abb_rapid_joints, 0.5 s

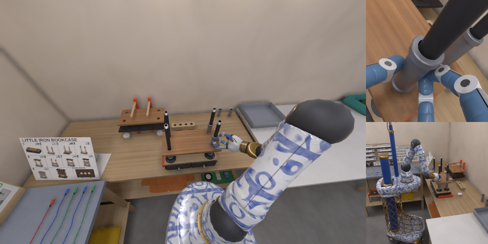R joints 55 27 4 135 -99 -64 110, 436 -104 1017, 70 57 -44, 63 -78 -1, 16, tips 0 -37 146, 6 2 147, -5 1 147. Torso joints 583. Base. Head -6 46. Camera 21 142 1609, 69 -7 -72, -10 -100 0
MoveAbsJ [54.6,27.4,4.0,135.5,-98.9,-63.6,109.8], vmax, fine, tool0;
g_MoveTo 15.6;
Set_thumb [0.0,-36.6,146.2];
Set_index [5.6,2.0,147.4];
Set_middle [-4.8,1.1,146.9];
Set_torso [583.0];
Set_base [0.0,0.0,0.0];
Set_head [-5.7,45.7];

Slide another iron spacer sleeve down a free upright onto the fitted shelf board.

MoveAbsJ [54.4,28.0,4.0,135.5,-98.6,-63.2,109.3], vmax, fine, tool0;
g_MoveTo 14.0;
Set_thumb [0.0,-47.5,146.6];
Set_index [4.5,2.9,145.6];
Set_middle [-3.7,2.1,145.2];
